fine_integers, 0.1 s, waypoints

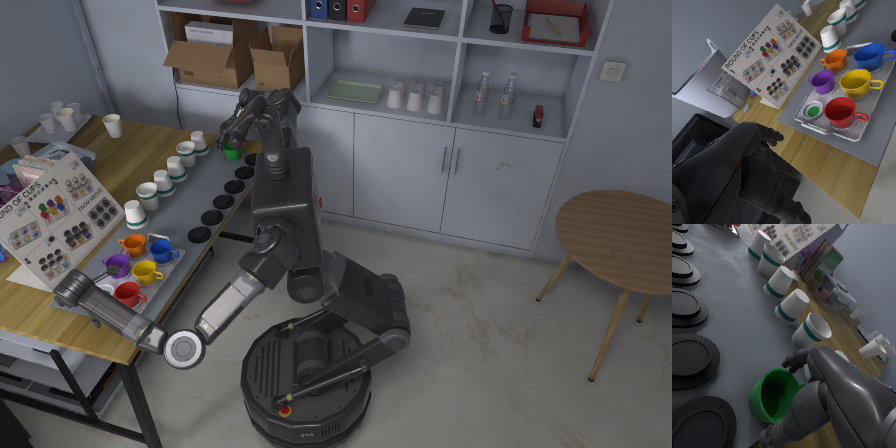R 281 -742 816, 0 0 -100, 94 34 0, 89, tips 15 -6 124, 23 99 125, 6 98 126, -10 40 66, -22 39 59. L 569 247 935, 0 0 -100, -65 76 0, 96, tips 15 12 123, 21 -106 124, 4 -106 125, -13 -107 122, -28 -104 102. Base. Camera -85 1235 2094, -3 -75 -66, -100 5 -1
28127,-74240,81606,18001,25712,48,8921,1485,-556,12432,2340,9884,12542,598,9845,12559,-975,4038,6567,-2155,3900,5928,56894,24742,93526,10791,-29489,45,9600,1508,1199,12309,2107,-10567,12423,400,-10621,12529,-1252,-10689,12155,-2813,-10439,10221,0,0,0

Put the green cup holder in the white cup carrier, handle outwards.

28158,-74283,80549,17982,25768,86,8917,1499,-563,12431,2335,9879,12544,594,9862,12559,-980,4050,6492,-2137,3893,5928,56909,24784,93548,10893,-29476,72,9600,1508,1199,12309,2107,-10567,12423,399,-10621,12529,-1252,-10689,12155,-2813,-10439,10221,-39,24,1
